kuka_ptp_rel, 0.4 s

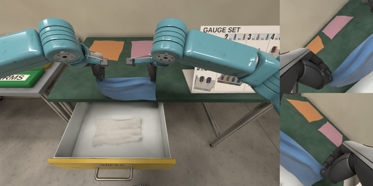R joints 92 22 -75 110 50 -99 80, 522 -50 995, 0 1 -100, 100 -2 0, 0, tips 14 42 122, 18 56 124, 4 54 123. L joints 95 43 -78 119 56 -88 71, 524 151 995, 0 0 -100, -100 2 0, 0, tips 15 -43 123, 19 -57 125, 4 -57 124. Torso joints 260. Base. Head 0 49. Camera 169 -4 1311, 66 0 -75, 0 -100 0

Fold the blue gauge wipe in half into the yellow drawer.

R: PTP_REL {A1 -0.39, A2 0.94, A3 0.13, A4 -0.32, A5 0.03, A6 1.03, A7 -0.80}
R: GRIP(0.5)
L: PTP_REL {A1 0.09, A2 -1.37, A3 -0.32, A4 -1.39, A5 -0.16, A6 -0.19, A7 -0.15}
SET_base({forward -46.6, left 54.2, turn_left 0.02})
